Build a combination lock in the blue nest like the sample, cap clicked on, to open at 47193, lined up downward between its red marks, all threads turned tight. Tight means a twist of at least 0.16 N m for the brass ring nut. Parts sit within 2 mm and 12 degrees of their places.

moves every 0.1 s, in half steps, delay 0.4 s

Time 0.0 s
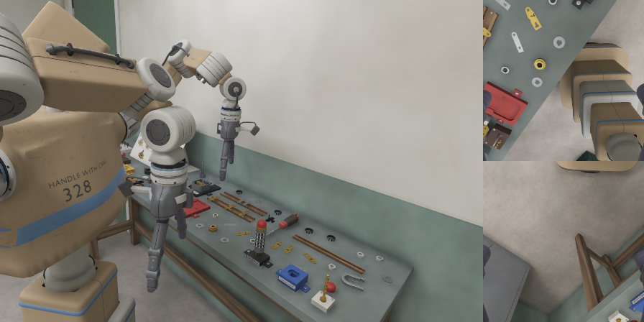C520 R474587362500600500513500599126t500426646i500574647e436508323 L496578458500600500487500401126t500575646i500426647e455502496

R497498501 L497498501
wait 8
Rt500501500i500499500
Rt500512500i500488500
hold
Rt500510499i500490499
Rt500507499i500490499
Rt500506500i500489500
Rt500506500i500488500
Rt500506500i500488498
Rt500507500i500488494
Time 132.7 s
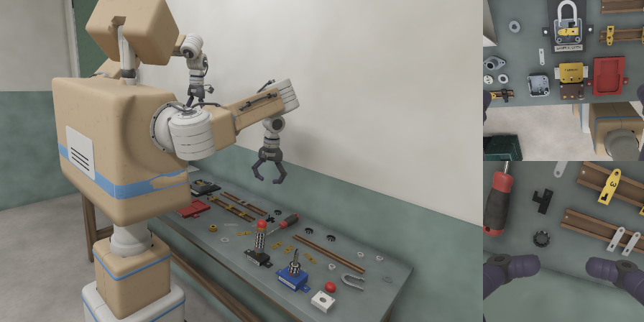C520 R534608510503600505411500546035t500473630i500526630e528523452 L457563554500600500571500430126t500575646i500426647e403492548

hold
hold
hold
R498498494
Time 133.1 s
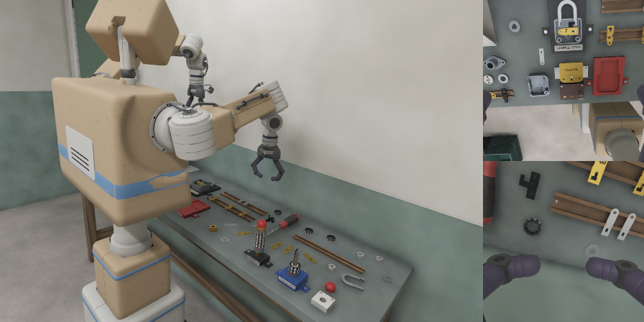C520 R533608515503600506413500549035t500473630i500526630e521525458 L456563554500600500571500430126t500575646i500426647e402492548

R500498492
hold
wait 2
B502503500
B508512500
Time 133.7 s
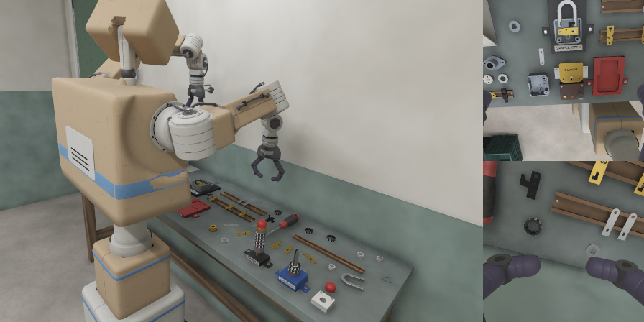C520 R534608515503600506413500549035t500473630i500526630e522525458 L457563554500600500571500430126t500575646i500426647e402492548

B517525500
B523535499
B526539499
B523534500
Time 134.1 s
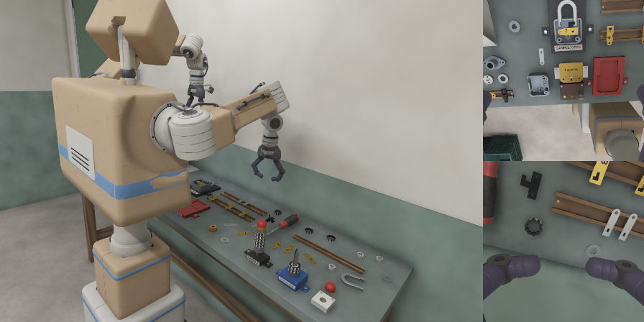C520 R534608515503600506413500549035t500473630i500526630e522525458 L457563554500600500572500430126t500575646i500426647e402492548

B515523500
hold
hold
hold
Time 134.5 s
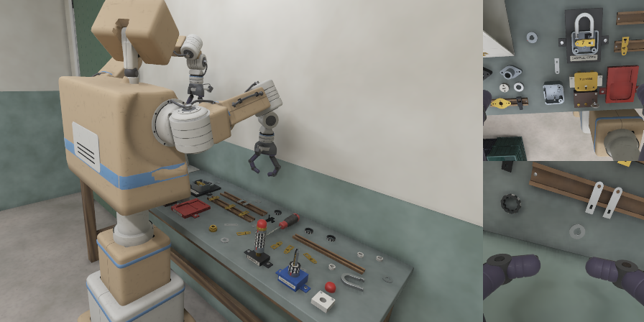C520 R530609530503600506413500549035t500473630i500526630e518525474 L453563571500600499571500430126t500575646i500426647e399492564

hold
hold
hold
hold
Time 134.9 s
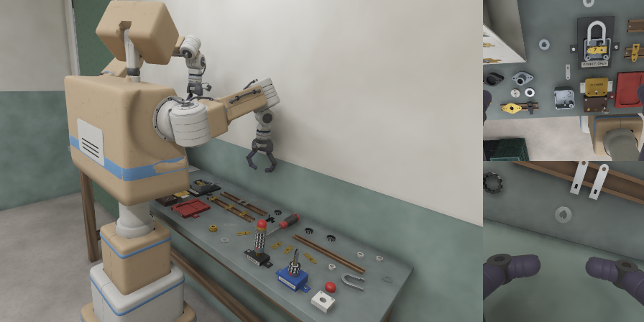C520 R529608537503600506413500549035t500473630i500526630e518525479 L452562576500600500571500430126t500575646i500426647e398491570

hold
hold
hold
R497516497t500502500i500499500
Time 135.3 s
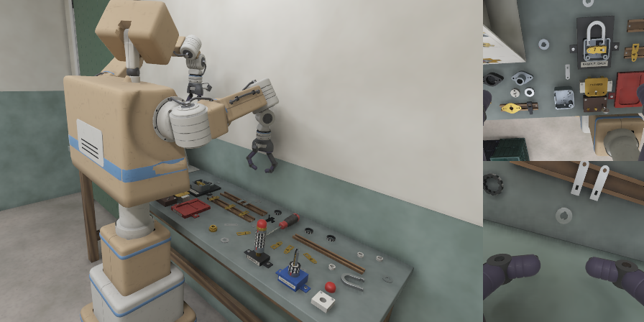C520 R529609537503600506413500549035t500473630i500526630e517525480 L452563577500600499571500430126t500575646i500426647e398492570

R497536497i500497500
R497556497t500500501i500500501
R498568499t500502499i500497499
R498576499t500500501i500501500
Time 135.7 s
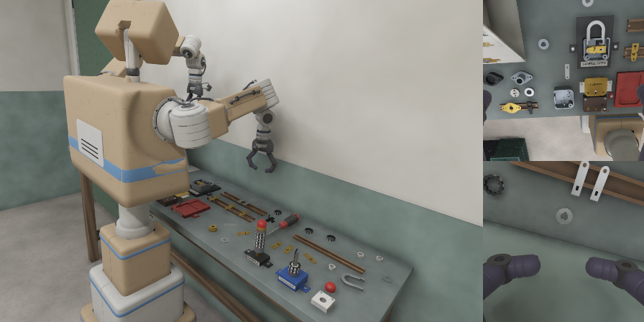C520 R529608537503600506413500549035t500473630i500526630e517525480 L452563576500600500571500430126t500575646i500426647e398492570

R498572499t500501500
R497558497t500499500
R499538496
R499518496
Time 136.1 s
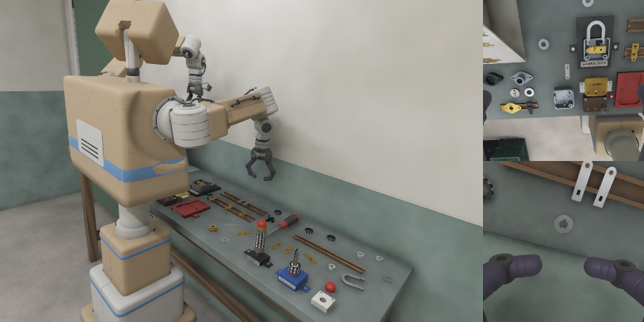C520 R529620537503600506413500549033t500475630i500524631e517532481 L452563576500600500571500430126t500575646i500426647e398492570

hold
hold
hold
hold
